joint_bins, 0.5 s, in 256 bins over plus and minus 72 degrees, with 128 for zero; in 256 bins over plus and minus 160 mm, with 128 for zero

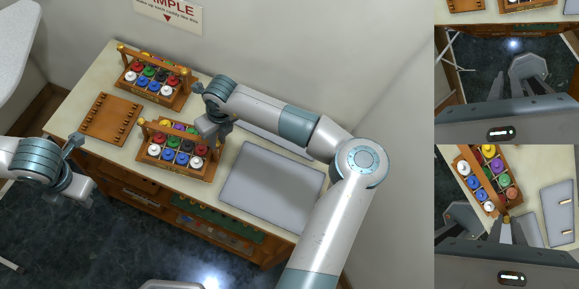R joints 101 30 -101 96 -81 84 -154, 629 -137 151, 0 0 -100, 62 -78 0, 23. L joints 111 45 -87 137 -68 91 -100, 392 180 247, 0 0 -100, -23 -97 0, 17. Torso joints 659. Base. Camera 175 -137 1087, 43 0 -90, 7 -100 3

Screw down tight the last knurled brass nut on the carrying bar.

132 127 122 128 131 124 225 0 128 128 128 128 128 128 128 34 128 128 128 128
